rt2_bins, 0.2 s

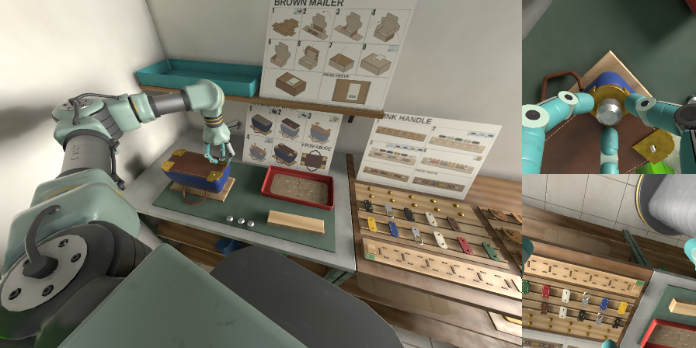R 330 -350 1117, 0 0 -100, 0 100 0, 142, tips 0 -82 147, 71 41 146, -71 41 146. L 459 432 958, 0 0 -100, 3 -100 0, 34, tips 0 25 146, 22 -12 147, -22 -12 147. Base. Camera 94 41 1405, 59 35 -72, 50 -86 0

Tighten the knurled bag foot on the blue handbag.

0 128 128 128 128 128 128 0 128 128 128 128 128 128 128 128 128 128 128 128 128 128 128 194 128 128 128 128 128 128 128 128 128 128 128 128
